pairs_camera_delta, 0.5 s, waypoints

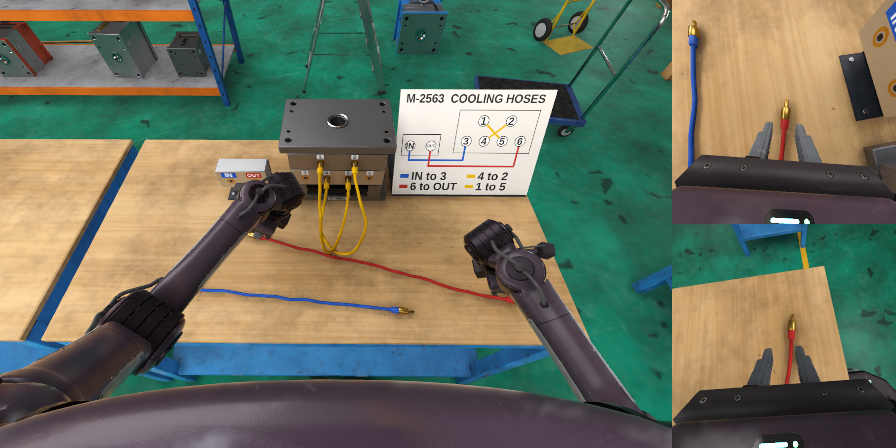R 387 132 706, 52 47 71, -4 84 -53, 32. L -201 13 818, -45 39 80, 26 -80 54, 32. Base. Head 0 56. Camera 1569, 0 -56 -83

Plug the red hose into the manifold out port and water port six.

R: position x=+43 y=+33 z=+11 rotation rx=-1.1 ry=+3.9 rz=+6.2 | L: position x=+0 y=+0 z=+0
